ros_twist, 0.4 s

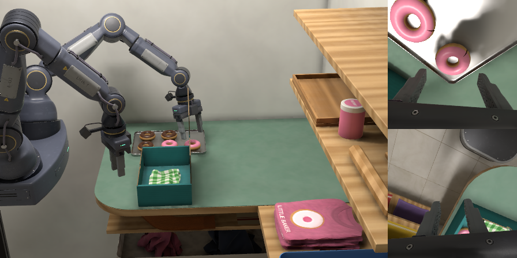R 387 -199 183, 0 0 -100, -50 87 0, 35. L 615 259 70, 16 -18 -97, 74 67 0, 78. Base. Camera 605 -1617 1000, 1 90 -44, 100 -2 -2

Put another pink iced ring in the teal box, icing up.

right_twist: {linear: {x: 0.000, y: 0.000, z: 0.000}, angular: {x: 0.00, y: 0.00, z: 0.00}}
right_gripper: {position: 0.035}
left_twist: {linear: {x: -0.001, y: 0.000, z: -0.082}, angular: {x: 0.00, y: 0.00, z: 0.13}}
left_gripper: {position: 0.075}
cmd_vel: {linear: {x: 0.000, y: 0.000}, angular: {z: 0.000}}
